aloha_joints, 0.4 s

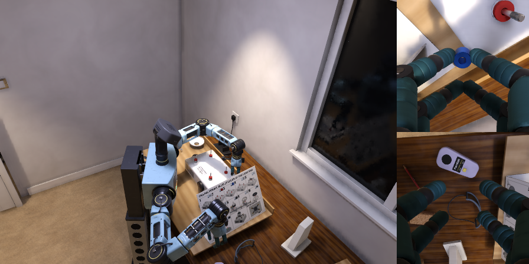R joints 95 91 -67 126 107 -113 -80, 328 -364 341, 0 0 -100, -46 89 -1, 32, tips 19 -24 131, 19 24 131, -19 24 131, -19 -24 131. L joints 87 49 -82 102 -92 96 137, 483 201 230, 2 1 -100, 10 100 1, 12, tips 19 13 131, 19 -14 131, -19 -5 128, -19 7 128. Torso joints 697. Base. Camera 213 -1211 1607, 2 80 -60, 100 0 3
[1.524, 0.854, -1.434, 1.779, -1.600, 1.668, 2.392, 0.10, 0.019, 0.013, 0.131, 0.019, -0.014, 0.131, -0.019, -0.005, 0.128, -0.019, 0.007, 0.128, 1.660, 1.594, -1.171, 2.191, 1.862, -1.965, -1.393, 0.29, 0.019, -0.024, 0.131, 0.019, 0.024, 0.131, -0.019, 0.024, 0.131, -0.019, -0.024, 0.131, 0.697, 0.000, 0.000, 0.000]

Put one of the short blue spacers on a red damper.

[1.570, 0.992, -1.349, 2.224, -1.442, 1.745, 2.060, 0.00, 0.019, 0.002, 0.127, 0.019, 0.003, 0.124, -0.019, 0.004, 0.124, -0.019, -0.001, 0.124, 1.657, 1.596, -1.174, 2.194, 1.857, -1.959, -1.394, 0.29, 0.019, -0.024, 0.131, 0.019, 0.024, 0.132, -0.019, 0.023, 0.131, -0.019, -0.023, 0.131, 0.699, 0.000, 0.000, 0.000]
